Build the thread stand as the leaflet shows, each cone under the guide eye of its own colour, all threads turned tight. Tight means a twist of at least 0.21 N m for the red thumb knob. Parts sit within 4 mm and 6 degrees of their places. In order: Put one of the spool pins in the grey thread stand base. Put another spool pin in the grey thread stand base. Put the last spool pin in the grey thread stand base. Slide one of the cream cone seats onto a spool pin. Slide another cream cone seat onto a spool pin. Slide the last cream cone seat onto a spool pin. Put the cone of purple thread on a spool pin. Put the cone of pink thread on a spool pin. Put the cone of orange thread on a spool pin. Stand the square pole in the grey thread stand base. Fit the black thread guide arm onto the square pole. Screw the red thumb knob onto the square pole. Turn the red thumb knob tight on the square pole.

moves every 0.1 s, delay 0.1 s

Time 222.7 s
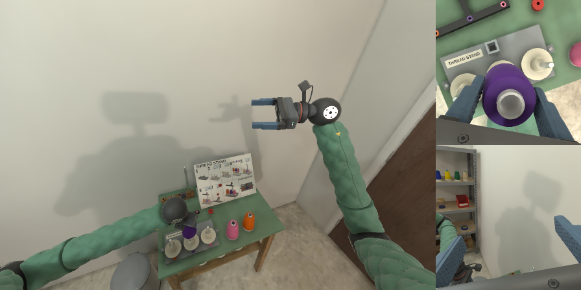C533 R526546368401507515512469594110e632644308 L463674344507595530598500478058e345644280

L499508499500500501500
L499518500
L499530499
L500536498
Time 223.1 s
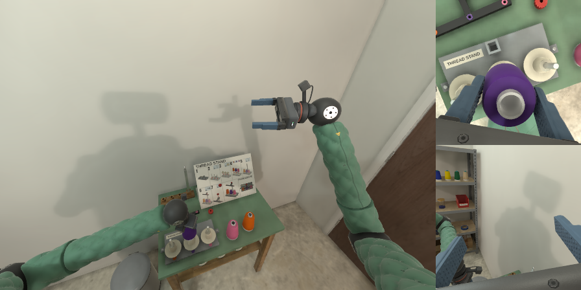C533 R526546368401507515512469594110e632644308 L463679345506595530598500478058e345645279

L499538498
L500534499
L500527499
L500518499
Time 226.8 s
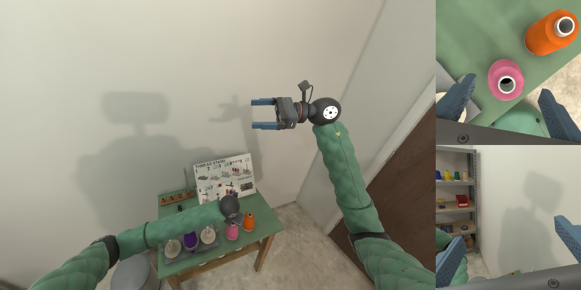C533 R526546368401507515512469594110e631644308 L518692357515596524585500447078e391660306

L501526502
L501522501500500499493
L500517500
L499513499
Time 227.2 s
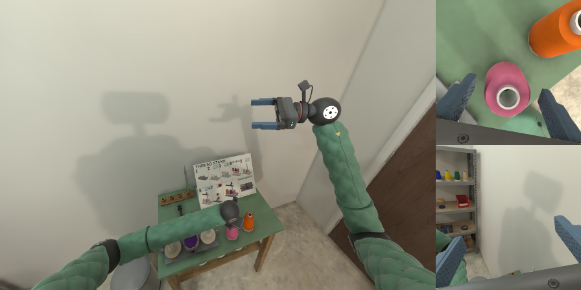C533 R526546368401507515512469594110e631644308 L518703358515596524585500447078e392662304

L499507499
hold
hold
L499498500500500500493
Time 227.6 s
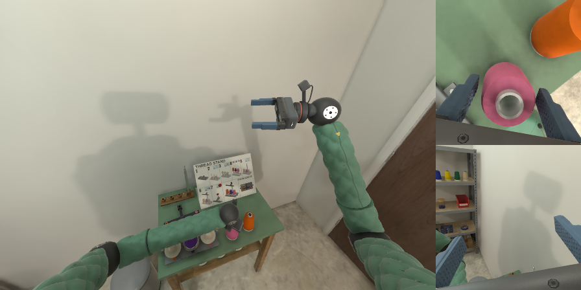C533 R526546368401507515512469594110e631644308 L518707358515596524585500447071e391663302

hold
L499499499500500500493
hold
L499499499501500500493
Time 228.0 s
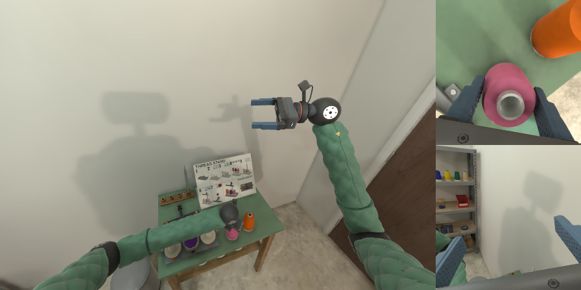C533 R526546368401507515512469594110e631644308 L518707358515596524585500447058e391663302

hold
L499499499500500500500
hold
hold
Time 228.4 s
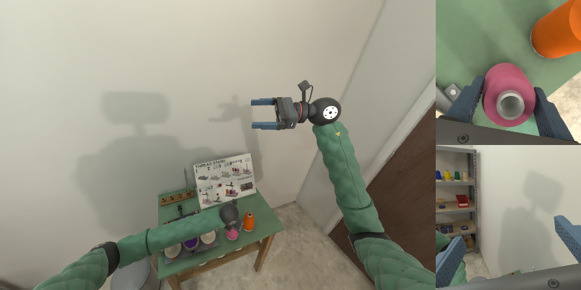C533 R526546368401507515512469594110e631644308 L518707358515596525585500447058e391663302

hold
L499490499
L498479498
L495463498
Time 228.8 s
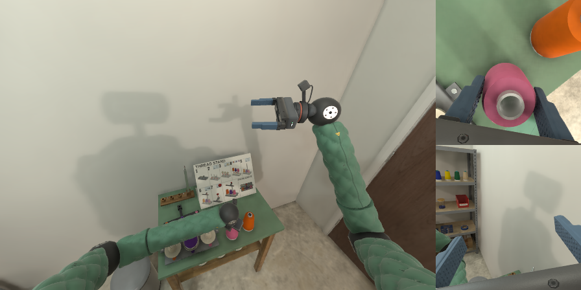C533 R526546368401507515512469594110e631644308 L518705358515596524585500447058e391663302

L488453497500498500500
L478450495500496500500
L468454493500495500500
L460461491500494500500
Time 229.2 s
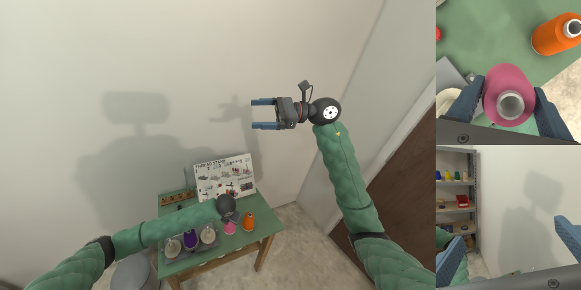C533 R526546368401507515512469594110e631644308 L512687357514596525587500450058e387658305

L454466491500493500500
L453471490500493500500
L454474491500493501500
L463481492500494500500
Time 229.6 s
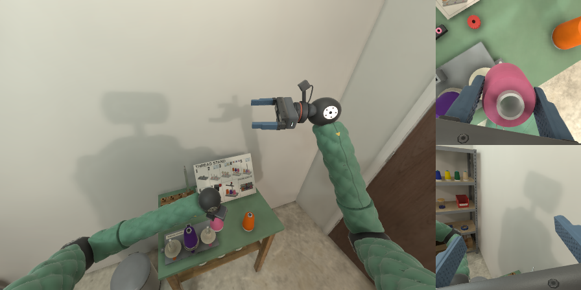C533 R526546368401507515512469594110e632644308 L494673353512596526591500458058e374653302

L474490494500496500500
L486503496500497500500
L493512498
L498510499
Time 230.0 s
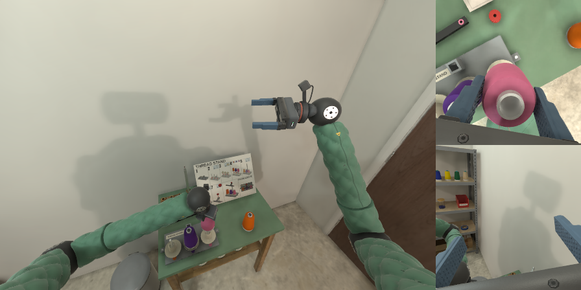C533 R526546368401507515512469594110e632644308 L485672352511596527593500464058e365650297

L499503499
hold
hold
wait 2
L499508499
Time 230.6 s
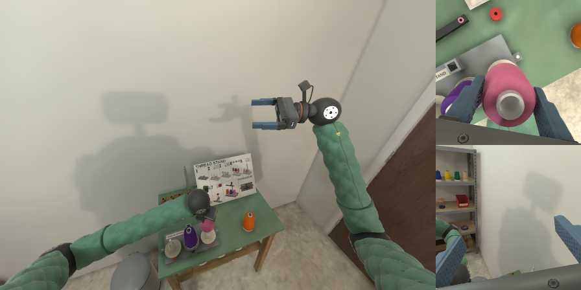C533 R526546368401507515512469594110e632644308 L485674352510596527593500464058e364651296

L499518500
L499530499
L499535499
L499538498
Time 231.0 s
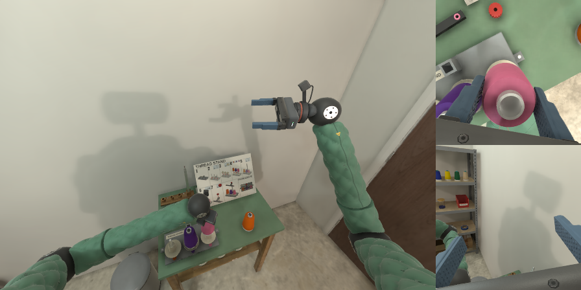C533 R526546368401507515512469594110e632644308 L485683352510596527593500464058e364653293

L498534499
L499526499
L499517499
L499507499
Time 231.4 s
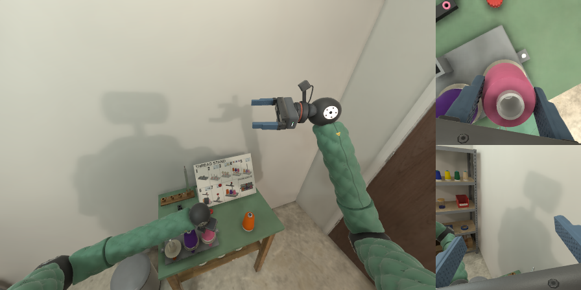C533 R526546368401507515512469594110e632644308 L485696352510596527593500464058e364656288

hold
hold
L499501499500500501516
hold
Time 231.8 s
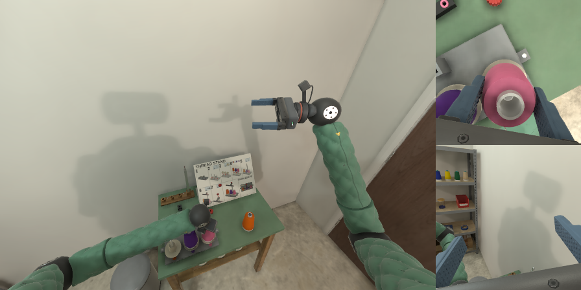C533 R526546368401507515512469594110e632644308 L485697352511596527593500464058e364656288

hold
L499498500
L500497501
L504496506
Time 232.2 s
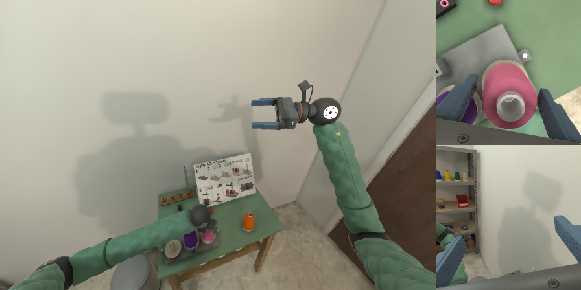C533 R526546368401507515512469594110e632644308 L485698352510596527593501464074e364657288

L510494513
L521491521500502500500
L531489525500503500500
L542489522500505499500
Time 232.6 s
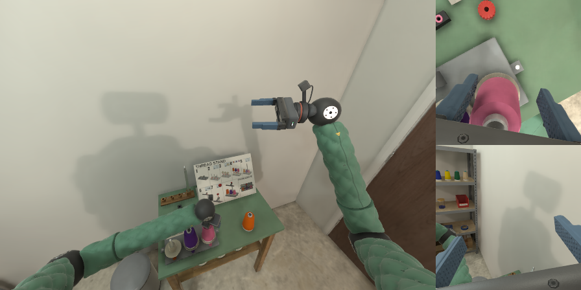C533 R526546368401507515512469594110e632644309 L491696359510596527593501462074e369657293

L548491514500507500503
L552491508500508500500
L553492504500509500504
L554492503500509499500
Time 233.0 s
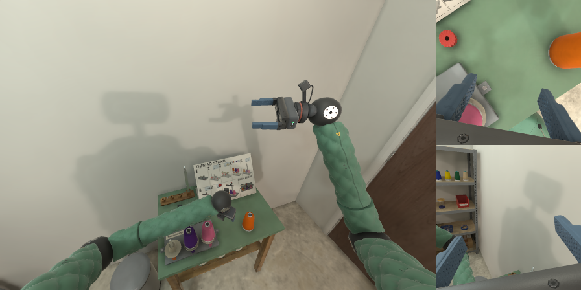C533 R526546368401507515512469594110e631644308 L511692364513596525589501454078e385658304

L553493503500509499500
L550493504500508500500
L547494504500508500500
L536495505
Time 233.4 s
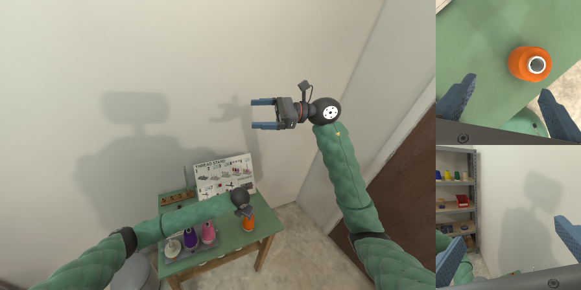C533 R526546368401507515512469594110e631644308 L533690367516596523582500443078e404658314

L524497504500502499500
L511498502
L503498500
hold
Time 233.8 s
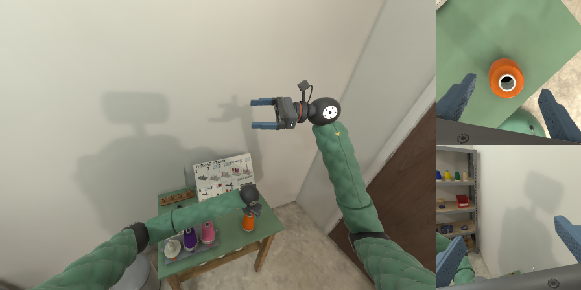C533 R525546368401507515512469594110e631644308 L542690368517596522580500440078e413657318

hold
hold
hold
L500505500
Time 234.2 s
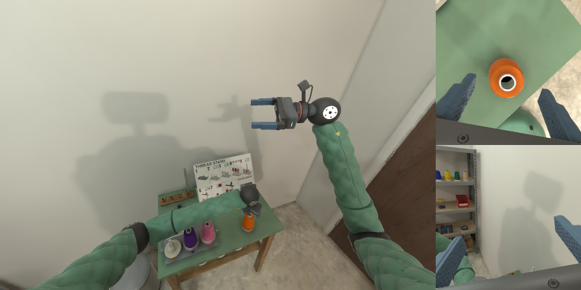C533 R526546368401507515512469594110e631644308 L542690368517596522580500440078e414657318

L500512501
L501521501
L502526502501501500500
L501526501
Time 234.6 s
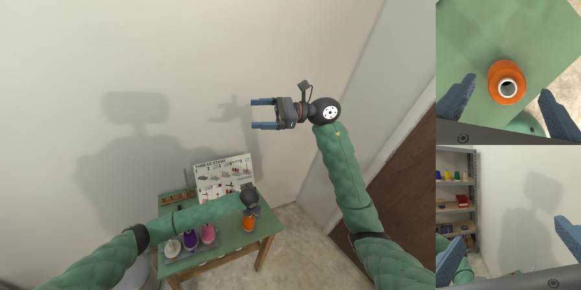C533 R526546368401507515512469594110e631644308 L542696369517596522580500440078e414658317

L501522501501500500493
L500517500
L500513500500500500492
L499507499
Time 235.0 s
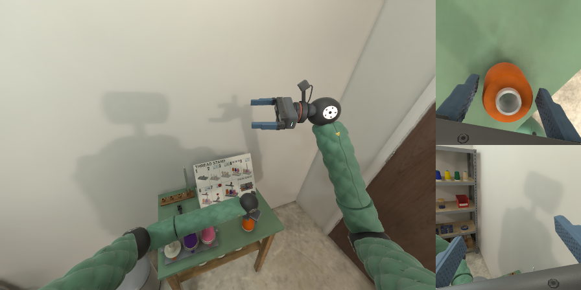C533 R526546368401507515512469594110e631644308 L543705370517596523580501440069e415660315

hold
L499499499
L499498499500500500493
hold
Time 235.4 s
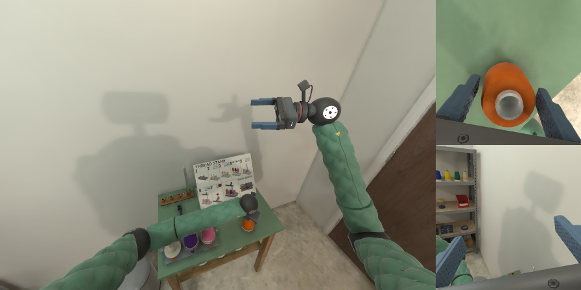C533 R526546368401507515512469594110e631644308 L543707370517596523580500440062e415661314

L499498499500500500493
hold
L500499499501500500493
hold
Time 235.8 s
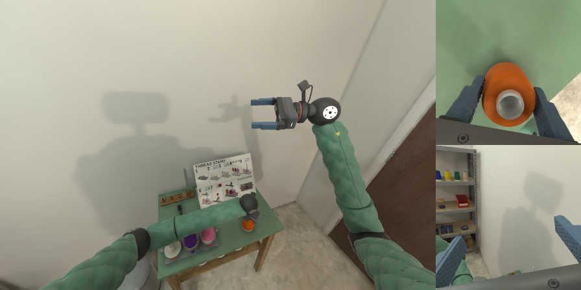C533 R526546368401507515512469594110e631644308 L543707370517596523580500440058e415661314

hold
hold
L499489500
L499478499
L498462499
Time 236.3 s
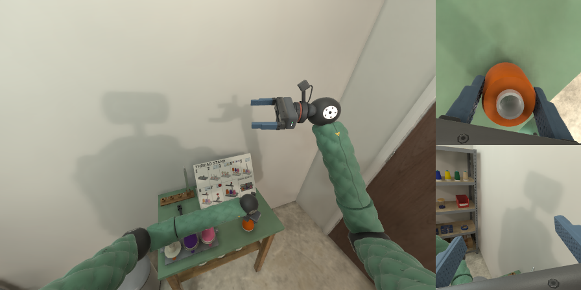C533 R526546368401507515512469594110e631644308 L543706370516596523580501440058e415661315

L495451498500499500500
R498498498 L491443496
L485444494499498500500e494489510
L477445493500496500500
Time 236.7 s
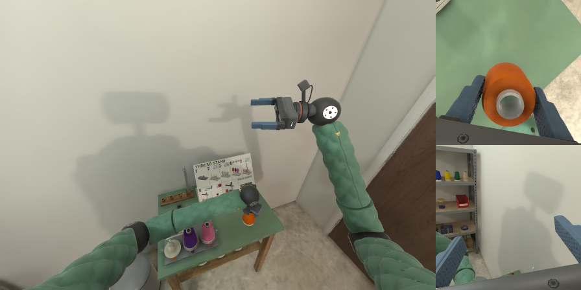C533 R526546368401507515512469594110e631644308 L541688369516596523580501440058e413656319

L469450490500494500500e477481512
L462460487500493500500e466475513
L454467485500492500500e459477507
L448478482499491500500e451475503
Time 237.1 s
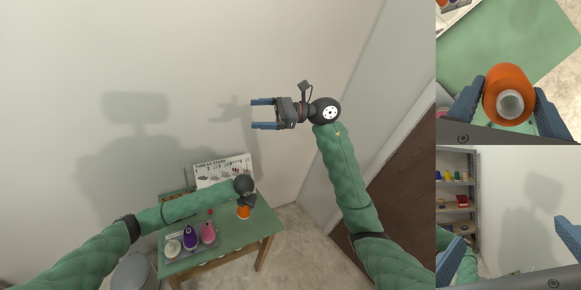C533 R526546368401507515512469594110e631644308 L530668366515596525584501446058e404649323

L445486481499491500500e448479495
L444493482500491500500
L444498481500491500500
L443501481500490501500
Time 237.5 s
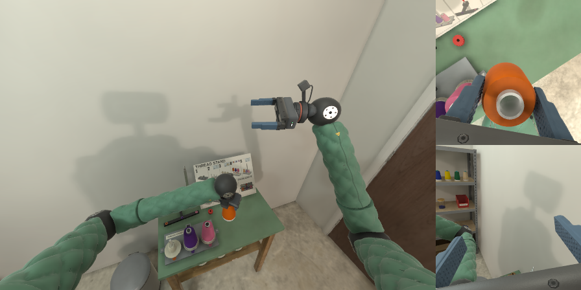C533 R526546368401507515512469594110e631644308 L509662358512596526590500457058e383642320

L444501481499490501500
L443501481500490500500
L443501481500490500500
L443501481500490500500
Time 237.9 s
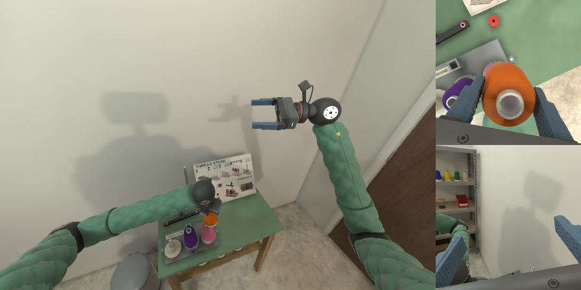C533 R526546368401507515512469594110e632644308 L486662351508596527596500470058e363640307

L443500481500490500500
L444500481500491500500
L446501481500491501500
L448501482500491501500
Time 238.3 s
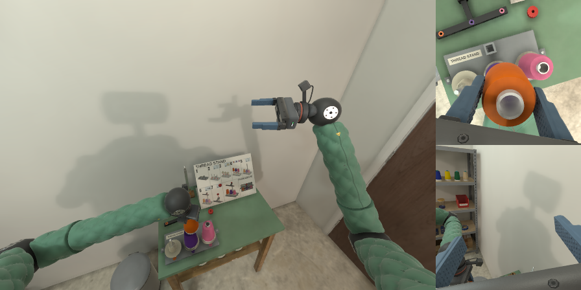C533 R526546368401507515512469594110e632644308 L463663344505596529599500484058e343635290

L453502484500492500500e463474463
L463510488500494500500e472479470
L474518491499495500500e482488476
L486523495e493499485
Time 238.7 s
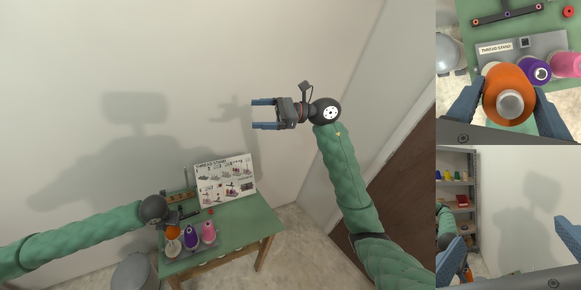C533 R526546368401507515512469594110e632644309 L444665338501596529600500495058e328625274

L495521498e499504492
L500513498e502505498
Le502502502
L501499498
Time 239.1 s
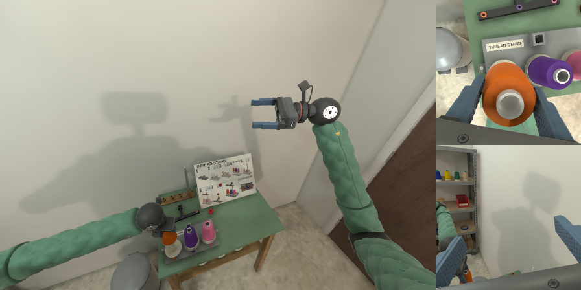C533 R526546369401507515512469594110e632644309 L440674337501596528600500498058e326625269

hold
hold
hold
L501507499501500501500
L501518499
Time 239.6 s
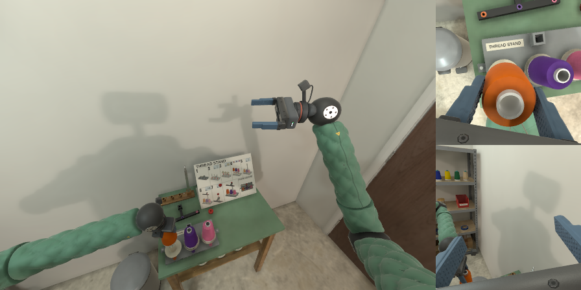C533 R526546368401507515512469594110e632644309 L440674337501596528600500497058e326624269

L501530499
L500535499
L500536499
L501534498
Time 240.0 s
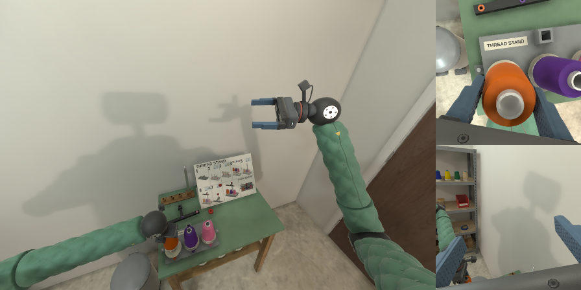C533 R526546368401507515512469594110e632644309 L441687337500596529600501498058e327629266

L501526499
L500517499e504505501
L500507499e502501503
hold
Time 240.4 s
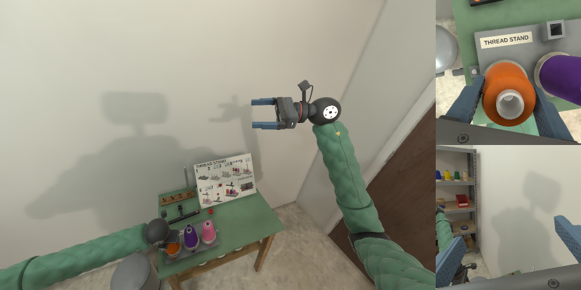C533 R526546368401507515512469594110e632644309 L441697337500596529600501497058e329632264

hold
L501501499500500500516
hold
hold
hold
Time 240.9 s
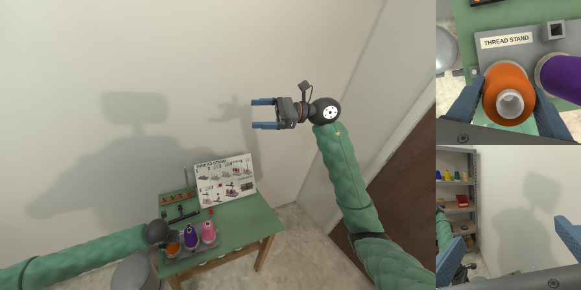C533 R526546369401507515512469594110e632644309 L441697337500596529600501497058e329632265

hold
hold
L500497500
L500494507500499500500
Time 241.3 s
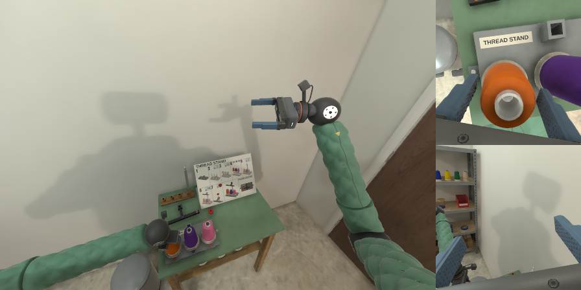C533 R526546368401507515512469594110e632644309 L441698337500596529600501497074e329632264

L501489516500498500495
L502482528500497500500
L503475538501495500493
L503472544501494500496
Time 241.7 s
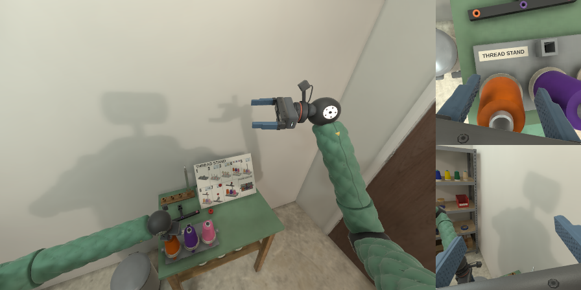C533 R526546369401507515512469594110e632644309 L441693346499596529600501501067e331633268

L504471546501494500494e517500535
L504470547500495500500
L503470547500495500496
L503470547501494500500
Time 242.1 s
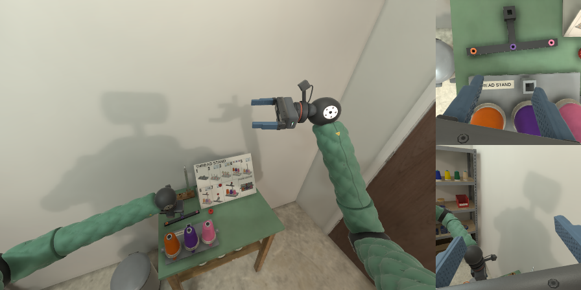C533 R526546368401507515512469594110e632644308 L442681365497596529600501509057e336632281

L503469547501494501496
L503470546501494501500
L503471546501494500496
L503471547501494500500
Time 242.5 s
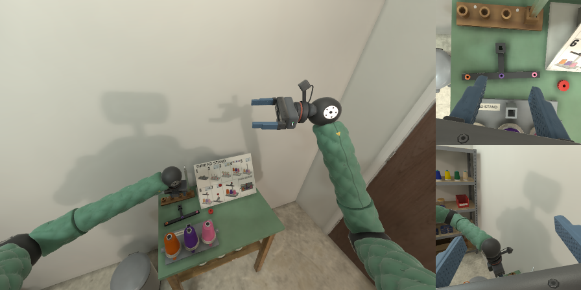C533 R526546368401507515512469594110e632644308 L443669384494595529598501518049e344631294

L503469547501494500496
L503470546501495500500
L502471546501495500497
L502471545501494500500
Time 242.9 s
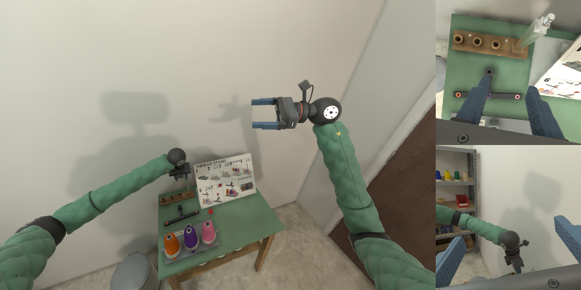C533 R526546368401507515512469594110e632644308 L444658404491595529597501525042e353628307

L503473541501494500500
L502478532501496500500
L501484522501498500500
L500491511501499500500
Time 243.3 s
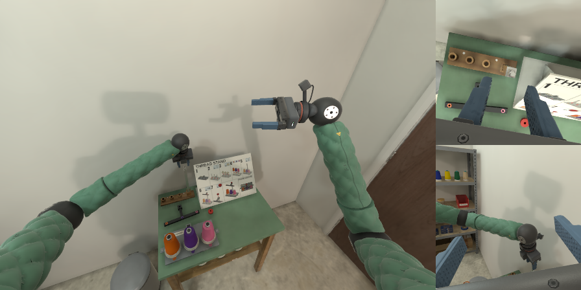C533 R526546368401507515512469594110e632644308 L445648420489595529595501532042e361624318

L499496502501499500497
L499499499501500500497
L499499498500500500500
hold
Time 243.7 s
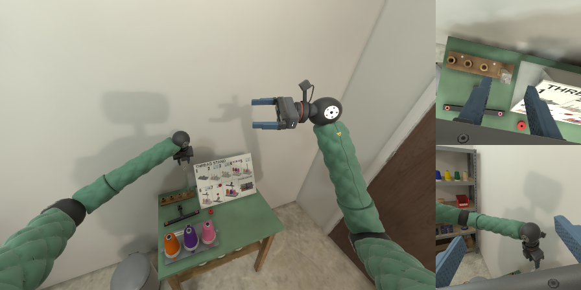C533 R526546367401507515512469594110e632644308 L446647422489595530595501533042e362623320

hold
L500499499500500500497
hold
hold
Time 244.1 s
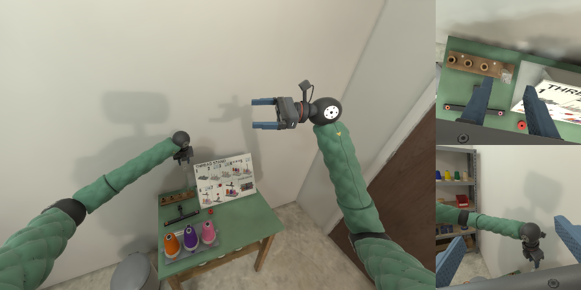C533 R526546368401507515512469594110e632644308 L446647422489595529594501533039e363623320

hold
hold
hold
L498499499
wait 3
L499507500
